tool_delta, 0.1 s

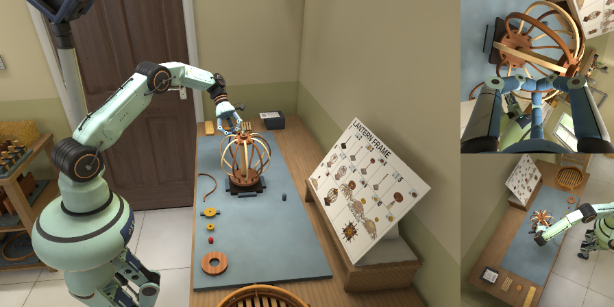R -12 611 1164, 31 70 -64, -11 -64 -76, 4, tips 0 -9 131, 6 2 131, -13 6 133. Base. Camera 851, -2 52 86, 100 5 0

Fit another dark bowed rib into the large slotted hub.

R500499501500501499496t500504497i492500496m510494492 B500500500
